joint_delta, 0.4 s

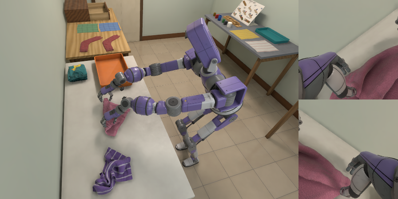R joints 94 25 -47 51 38 -52 19, 762 -231 37, 14 1 -99, 99 0 14, 47, tips 15 15 124, 21 78 125, 4 76 125, -12 75 121. L joints 110 -3 -88 31 48 -47 51, 763 -6 37, 14 1 -99, -99 -1 -14, 48, tips 15 -15 124, 21 -77 125, 4 -78 125, -12 -77 122. Torso joints 347. Base. Camera 758 773 1034, -23 -66 -71, -96 28 5

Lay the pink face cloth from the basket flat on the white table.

R508506494510506490505501t500501500i500501500m500502500r500503500 L508513501527498485508499t500500500i500500500m500500500r500499500 T499 B500500500
